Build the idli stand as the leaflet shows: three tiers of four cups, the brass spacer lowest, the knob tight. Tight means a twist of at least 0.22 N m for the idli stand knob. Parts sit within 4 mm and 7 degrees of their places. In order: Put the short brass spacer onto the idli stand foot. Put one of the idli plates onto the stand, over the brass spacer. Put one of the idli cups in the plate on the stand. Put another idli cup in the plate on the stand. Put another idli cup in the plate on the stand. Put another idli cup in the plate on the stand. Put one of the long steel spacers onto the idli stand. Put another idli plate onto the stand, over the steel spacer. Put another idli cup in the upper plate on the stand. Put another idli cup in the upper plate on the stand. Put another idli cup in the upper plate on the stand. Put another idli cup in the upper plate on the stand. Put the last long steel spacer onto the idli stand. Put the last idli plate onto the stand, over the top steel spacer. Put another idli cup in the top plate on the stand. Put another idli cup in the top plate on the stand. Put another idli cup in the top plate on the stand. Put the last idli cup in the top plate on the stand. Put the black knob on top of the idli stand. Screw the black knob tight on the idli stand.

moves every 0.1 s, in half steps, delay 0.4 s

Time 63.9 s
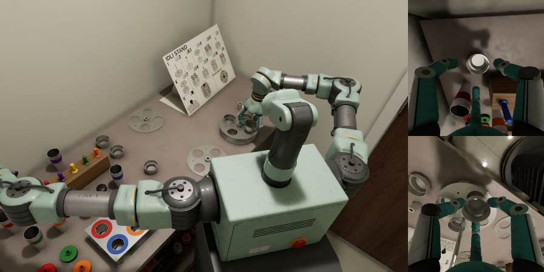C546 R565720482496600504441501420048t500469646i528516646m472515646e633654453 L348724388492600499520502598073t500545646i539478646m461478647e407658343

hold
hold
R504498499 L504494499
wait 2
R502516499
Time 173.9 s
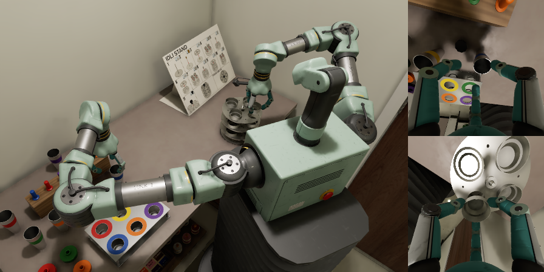C546 R566696482501600505553495585047t500469646i528516646m472516646e633625493 L428712410501600500494500600062t500539647i534481647m466480647e439657340

L496522495500494500500
hold
hold
hold
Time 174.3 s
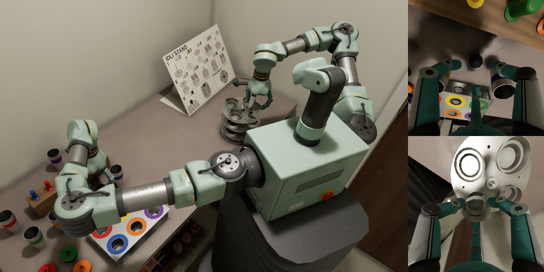C546 R565696482501600505553495585047t500469646i528516646m472516646e633625493 L421724405500600500486500599062t500539647i534481647m466480647e440658337

hold
hold
R504498499 L504496501
R504500501 L507496502
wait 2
R504498501 L504496501
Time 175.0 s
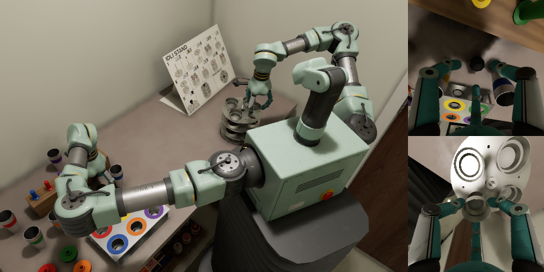C546 R565696482501600505553495585047t500469646i528516646m472516646e633625493 L421725405500600500485500599062t500539647i534481647m466480647e440659337

hold
hold
R504516501
R506532504503500501500
R506540504
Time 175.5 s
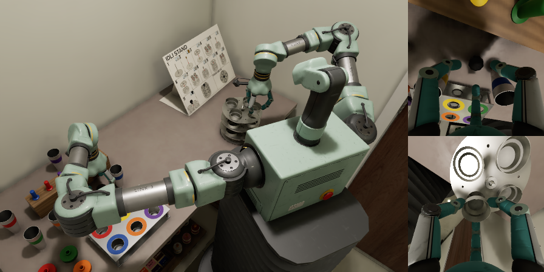C546 R566696482501600505553495585047t500469646i528516646m472516646e633625493 L421725405500600500485500599062t500539647i534481647m466480647e440659338

R505536502
R504526499
R503516497
hold
hold
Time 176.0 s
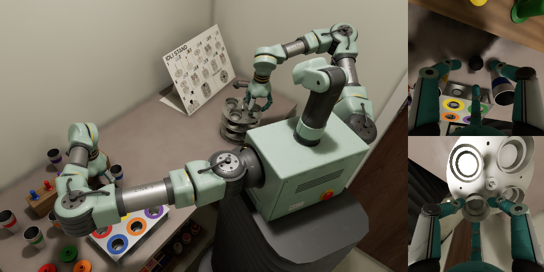C546 R566701483501600506553495585047t500469646i528516646m472516646e633628494 L422725406500600500485500599062t500539647i534481647m466480647e440659338

hold
hold
R502500499t500504499i495498499m505498499 L499510498t500495500i496502500m505503500
Rt500499500i499500500m501500500 L497524499
